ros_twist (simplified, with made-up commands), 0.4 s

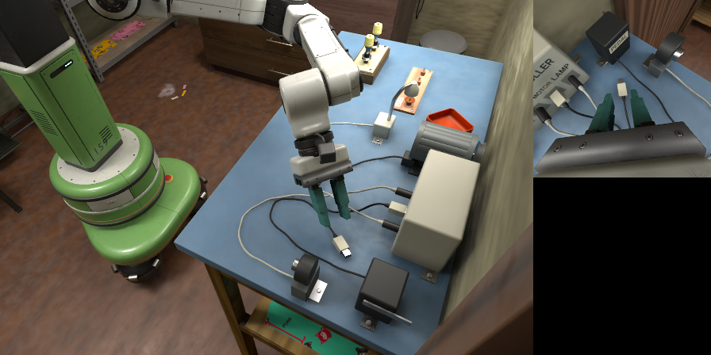R 907 -217 61, 46 -44 -78, -69 -72 0, 30. Base. Camera 983 -599 621, -31 57 -76, 91 41 -6

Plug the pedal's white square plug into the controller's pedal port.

twist: {linear: {x: 0.023, y: -0.020, z: -0.048}, angular: {x: 0.00, y: 0.00, z: 0.00}}
gripper: {position: 0.030}
cmd_vel: {linear: {x: 0.000, y: 0.000}, angular: {z: 0.000}}
